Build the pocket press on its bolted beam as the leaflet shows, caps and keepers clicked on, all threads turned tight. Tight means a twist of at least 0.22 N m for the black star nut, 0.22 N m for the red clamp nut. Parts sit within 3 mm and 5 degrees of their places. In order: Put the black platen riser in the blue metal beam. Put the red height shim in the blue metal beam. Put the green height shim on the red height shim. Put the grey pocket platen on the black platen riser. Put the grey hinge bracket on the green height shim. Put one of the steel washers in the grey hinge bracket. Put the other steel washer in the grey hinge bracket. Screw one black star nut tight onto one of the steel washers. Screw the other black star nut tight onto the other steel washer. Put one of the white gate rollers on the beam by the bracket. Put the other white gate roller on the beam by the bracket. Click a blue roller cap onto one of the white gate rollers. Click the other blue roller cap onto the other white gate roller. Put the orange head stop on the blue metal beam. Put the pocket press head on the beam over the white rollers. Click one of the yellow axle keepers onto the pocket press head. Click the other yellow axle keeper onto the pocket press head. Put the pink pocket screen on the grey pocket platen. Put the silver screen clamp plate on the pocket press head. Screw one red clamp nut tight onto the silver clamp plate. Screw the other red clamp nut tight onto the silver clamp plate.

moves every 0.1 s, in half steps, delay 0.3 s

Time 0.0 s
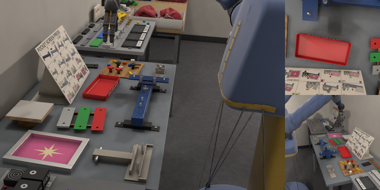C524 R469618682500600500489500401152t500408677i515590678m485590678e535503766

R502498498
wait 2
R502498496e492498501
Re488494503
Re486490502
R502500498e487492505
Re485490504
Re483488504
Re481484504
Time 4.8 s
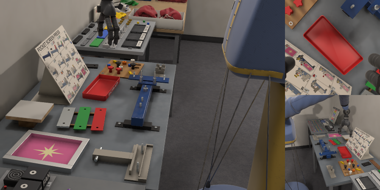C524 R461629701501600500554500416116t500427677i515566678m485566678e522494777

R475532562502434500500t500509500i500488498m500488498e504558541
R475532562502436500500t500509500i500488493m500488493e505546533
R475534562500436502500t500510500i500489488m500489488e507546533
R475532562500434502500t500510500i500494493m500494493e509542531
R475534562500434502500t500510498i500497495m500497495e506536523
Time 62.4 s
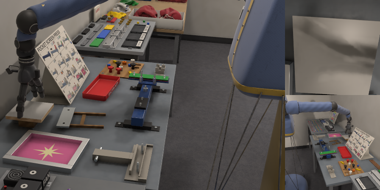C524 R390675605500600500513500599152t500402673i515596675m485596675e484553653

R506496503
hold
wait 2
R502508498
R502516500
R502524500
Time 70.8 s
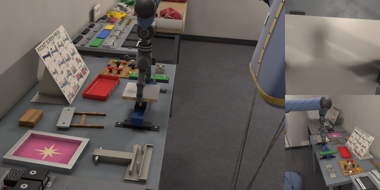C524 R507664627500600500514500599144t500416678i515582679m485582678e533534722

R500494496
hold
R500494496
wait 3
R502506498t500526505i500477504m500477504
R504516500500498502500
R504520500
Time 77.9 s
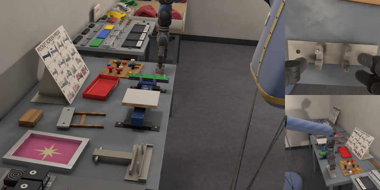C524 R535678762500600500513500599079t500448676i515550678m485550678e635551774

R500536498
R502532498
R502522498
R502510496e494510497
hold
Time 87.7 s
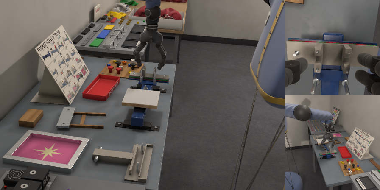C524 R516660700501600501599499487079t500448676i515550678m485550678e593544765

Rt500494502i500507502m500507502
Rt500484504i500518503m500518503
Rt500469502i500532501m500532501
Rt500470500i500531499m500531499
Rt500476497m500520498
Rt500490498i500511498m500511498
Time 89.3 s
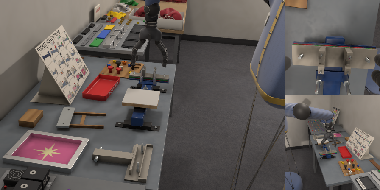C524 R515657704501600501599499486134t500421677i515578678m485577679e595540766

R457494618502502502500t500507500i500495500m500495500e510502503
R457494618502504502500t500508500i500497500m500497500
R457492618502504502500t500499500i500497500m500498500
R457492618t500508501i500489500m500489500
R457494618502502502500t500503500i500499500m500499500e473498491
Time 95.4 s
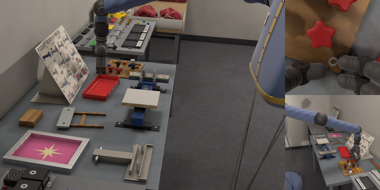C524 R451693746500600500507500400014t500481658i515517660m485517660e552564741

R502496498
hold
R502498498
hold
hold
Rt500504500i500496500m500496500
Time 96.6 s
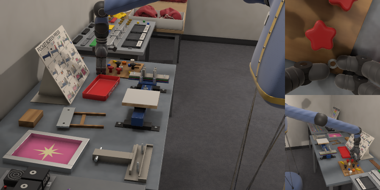C524 R451694746500600500507500400007t500484658i515515660m485514660e552565741

Rt500502499i500498499m500501499
Ri500498500
hold
hold
R502484496
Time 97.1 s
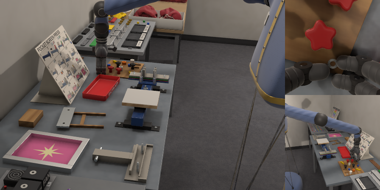C524 R451694746500600500507500400006t500484658i515515660m485510660e552565741

R505468494
R516446484
R533434469
R556436448500502500500
R574444430
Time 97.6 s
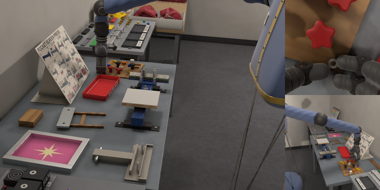C524 R451691746500600500507500400005t500485658i515515660m485510659e553564742

R583450418e552480538
R586452415498502498500e549476531
R588454413
R584452414498502498500
R583456416e532466518
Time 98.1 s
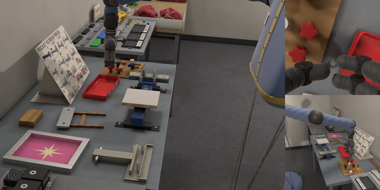C524 R465677732499600501506501400005t500485658i515515660m485510659e567556753

R579456422498502498500e525442513
R570462431e515454506
R556472446e513482505
R536492466e506498503
R520508482
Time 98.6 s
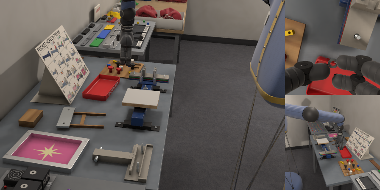C524 R487665710499600501505501400005t500485658i515515660m485510659e578547759

R509510491
hold
Rt500501500i500497498
hold
hold
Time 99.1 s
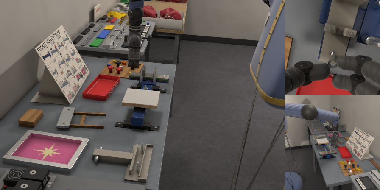C524 R495664703500600500504500400005t500485658i515515660m485510659e580545760

hold
hold
hold
R500498498
R500500498
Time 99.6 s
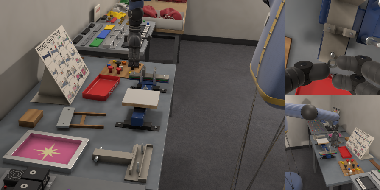C524 R495664702500600500504500400005t500484659i515514660m485510659e580544760

hold
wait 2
R502510498
R502524498
R502530498
R502528498
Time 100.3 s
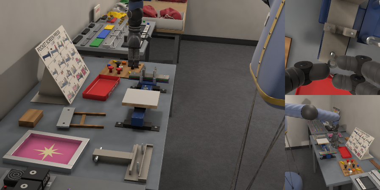C524 R495664703500600500504500400005t500484659i515514660m485510659e580545760

R502520498
R502514498
R502512496
R502514496
R502508498
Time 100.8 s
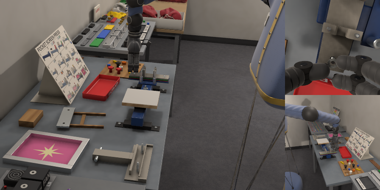C524 R495671703500600500504500400005t500484659i515514660m485510659e579548759

hold
hold
hold
hold
Ri500499499
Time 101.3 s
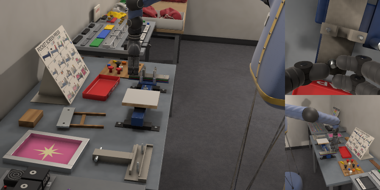C524 R495675703500600500504500400005t500484659i515514660m485510659e578549759

Rt500501500i500499500
Rt500499500i500501500m500501500
Rt500497500i500502500m500503500
Rt500496500i500504500m500504500
Ri500502500m500505501
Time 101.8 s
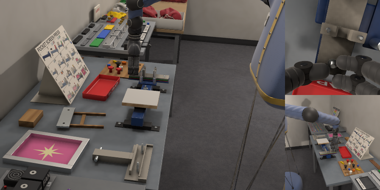C524 R495675703500600500504500400005t500484659i515514660m485510659e578549759

Rt500499500m500504501
Rm500503501
hold
hold
R500482498m500501500
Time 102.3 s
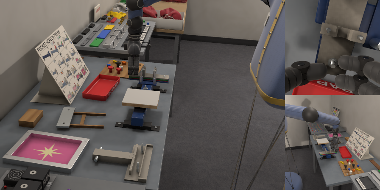C524 R495674703500600500504500400013t500481659i515517660m485515659e578549759

R500468498
R502460496
R504464496e506484503
R502476498
hold
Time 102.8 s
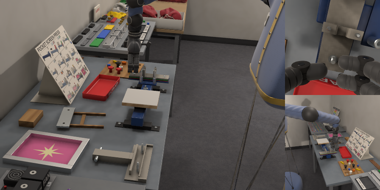C524 R495671703500600500504500400014t500481659i515517660m485517660e579548759

hold
hold
Ri500501501m500501501
Rt500492508i500509508m500509508
Rt500470519i500531519m500531519
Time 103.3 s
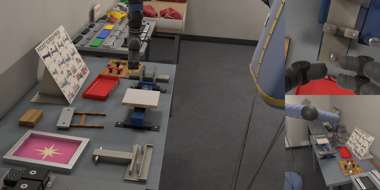C524 R495667703500600500504500400014t500481659i515517660m485517660e580546760

Rt500445520i500550519m500550519
Rt500442510i500557510m500557510
Rt500456499
Rt500477495i500523497m500523497
Rt500491497i500512497m500512497
Rt500497499
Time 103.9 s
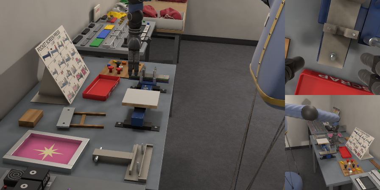C524 R495667703500600500504500400112t500431681i515565682m485565682e580546760

hold
R502494498t500505500i500496500m500496500
R502482498t500513500i500488500m500488500
R502468500i500488500m500488500
R501450510500498500500t500510500i500489500m500489500e510476503
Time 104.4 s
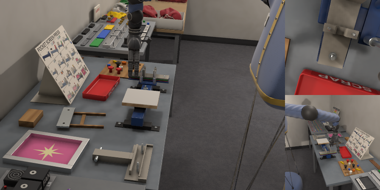C524 R495667703500600500504500400152t500408677i515590678m485590678e580546760

R501440524500490500500t500507500i500489500m500489500e516456504
R502448540500468500500t500506500i500489500m500489500e521462506
R502466553502448500500t500505500i500489500m500489500e529478511
R501482564502438500500t500506500i500489500m500489500
R498492572500434500500t500507500i500489500m500489500
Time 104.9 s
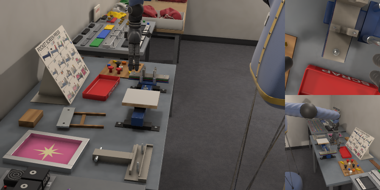C524 R495658705500600500507500400127t500424677i515574678m485574678e582540760

R500496576500434500500t500508500i500489500m500489500
R500498578502436500500t500509500i500489500m500489500
R500496576502436500500t500509500i500488500m500488500e521496508
R500496576502434500500t500509500i500488500m500488500e515496506
R500494576502434502500t500509500i500488500m500488500e517496506
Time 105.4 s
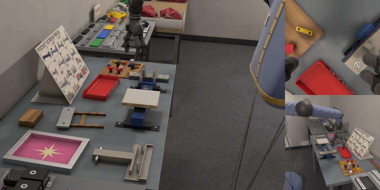C524 R495654723500600499558499418101t500434677i515557678m485557678e590537764

R500496576502436502500t500509500i500488500m500488500
R502496577502436500500t500510500i500488500m500488500
R500496578502436500500t500511500i500488500m500488500
R500496578502434502500t500512500i500494500m500494500
R500496576502434502500t500512500i500494500m500494500
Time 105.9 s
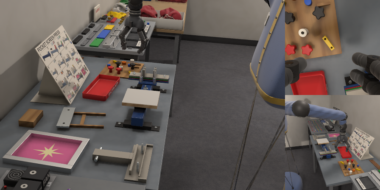C524 R494654744500600499593500464070t500447677i515539678m485539678e596536766

R502496577502434500500t500513500i500496500m500496500
R500496574502436500500t500505500i500498500m500498500
R500500572502434502500t500503499i500496499m500496499
R501506566502434502500t500504500i500499500m500499500
R500512560504436500500t500504499i500498499m500498499
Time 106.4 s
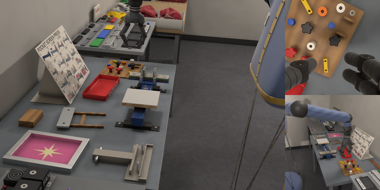C524 R494654765500600499597500522040t500465677i515527678m485527678e598536766

R498520552504438500500t500504499i500498499m500498499
R501532544502454500500t500503500i500501500m500501500
R502542536502472502500t500502500i500499500m500499500
R501550526502488502500t500502500i500499500
R502556518t500501500i500501500m500501500
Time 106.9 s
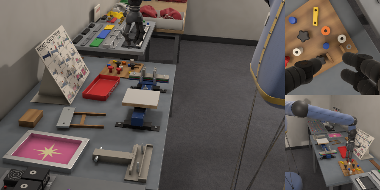C524 R493657782500600500569500573031t500471676i515525677m485524677e596537766

R501560508e475546493
R502560504e482552496
R504552500t500499500e483540494
R504534498
R502516496
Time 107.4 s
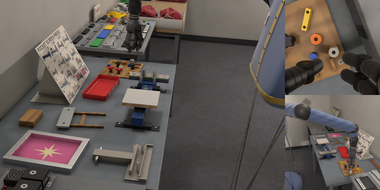C524 R493672789500600500559500581029t500474676i515525678m485525678e592543765

hold
hold
hold
hold
R498504496
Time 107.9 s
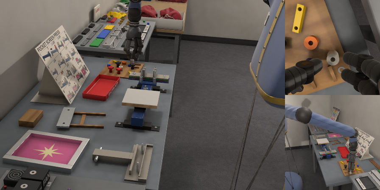C524 R494681790500600500559500581031t500473676i515526678m485526678e591548765

R496514496
R498524498
R502528498
R502522498
R502512496
R502504496
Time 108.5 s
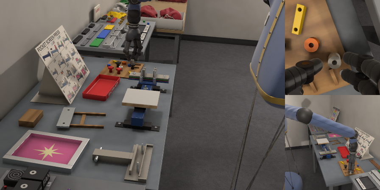C524 R493684790500600500559500581031t500473676i515526678m485526678e589549764

hold
hold
Rt500504500i500497500m500497500
Ri500496500m500496500
Rt500504500
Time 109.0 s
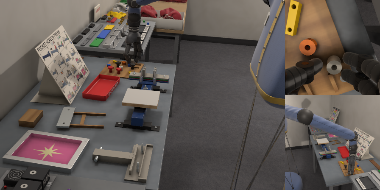C524 R493688790500600500559500581031t500473676i515526678m485526678e588551764

Rt500504500i500496500m500496500
Rt500504500i500496500m500496500
Rt500504500i500496500m500496500
Rt500504500i500496500m500496500
Rt500504500i500496500m500496500
Rt500499500i500501500m500496500
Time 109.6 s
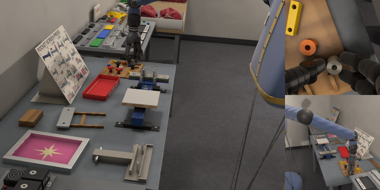C524 R493688790500600500559500581019t500479676i515520678m485520678e588551764

Rt500501500i500499500m500500499
Rt500504498i500497499m500499499
Rt500507498i500495499m500498499
Rt500504499i500497499m500499500
Rt500504499i500496499m500498500
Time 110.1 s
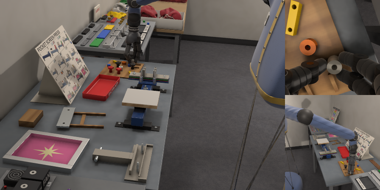C524 R493688790500600500559500581016t500480677i515519678m485517678e588551764

Rm500497499
Rt500505498i500495498
hold
R500494498t500506498i500494498m500497499
R500482498
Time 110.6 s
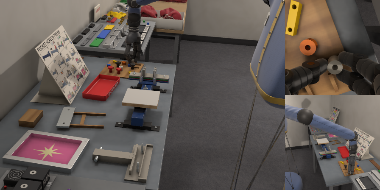C524 R493688790500600500559500581013t500482676i515519678m485517678e588551764

R499470494
R490456483m500496499
R475452467
R453464447
R441484431t500506498i500494498
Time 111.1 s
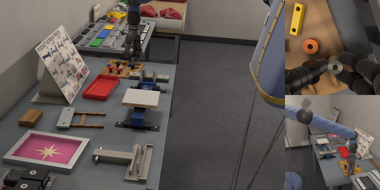C524 R492684789500600500559500581013t500482676i515518678m485517677e589550764

R443498432
R454504445
R470508463498500500500i500493498
R484512476
R493516487t500507498m500496499
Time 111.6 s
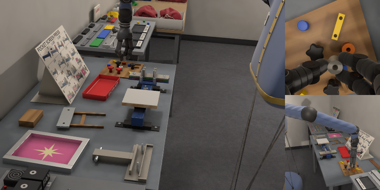C524 R479680775500600500559500581012t500482676i515518678m485516677e580548760

R495520491e475510487
R499526494t500505498e479512488
R500534496i500494498
R504540500
R504546500
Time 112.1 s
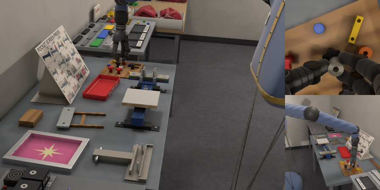C524 R475681770500600500559500581010t500485675i515518678m485517678e574549757

hold
hold
hold
Rt500501501i500495500m500497499
Rt500500501i500499500m500499500
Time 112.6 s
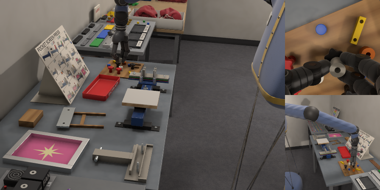C524 R475682770499600500559501581010t500487672i515521677m485518678e573550756

Rt500498500i500501500m500501500
Rt500496501i500502501m500502500
R506542503t500495502i500503502m500503500
Rt500495503m500503500
Rt500494504i500504503
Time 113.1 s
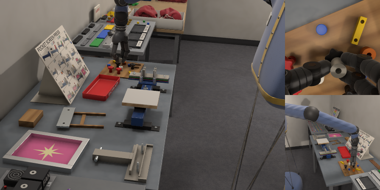C524 R474682770499600500559501581012t500487670i515522675m485520678e573550756

Rt500493505i500504504m500502500
Rt500492506i500505505
Rt500491506i500506505
Rt500490507
Rt500489507i500507505m500499500
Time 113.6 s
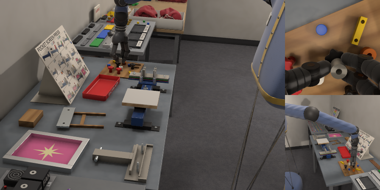C524 R474683770498600500559501581014t500487669i515523674m485523678e573550756

Ri500498500
R504482496t500501500i500495499
R507472495t500503499i500493498
R505460494t500505498i500493498
R502454496t500506497i500494498
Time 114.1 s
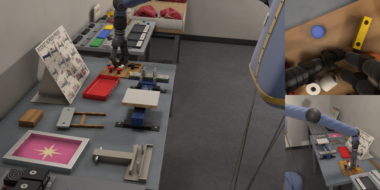C524 R474689771500600499559500581028t500475677i515529679m485523678e572552756

R502458498t500506497i500494498
R502468500t500507497
R502482498t500506497i500493498
Rt500497501i500501501m500502500
Rt500493503i500504502
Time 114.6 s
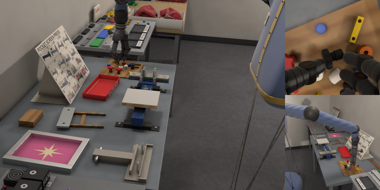C524 R475679770500600500559500581021t500480674i515523677m485523678e575548757

R502496498t500492504m500502500
Rt500494502i500503501
Rm500501500
Rt500496501i500503500m500502500
Rt500484505i500515504m500515504
